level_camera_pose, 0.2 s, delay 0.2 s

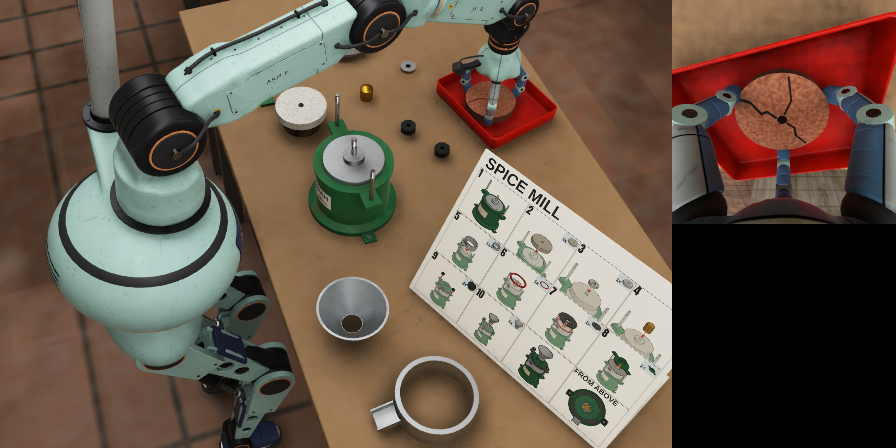R 328 1252 1212, 0 100 0, 18 0 98, 97, tips 0 -59 147, 48 27 147, -48 27 147. Base. Camera 1275, 0 82 58, 100 0 0
R582813553500600500518500598097t500500500i500500500m500500500 B500500500

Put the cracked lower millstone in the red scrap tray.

R582814553500600500518500598045t500517499i475487496m525488496
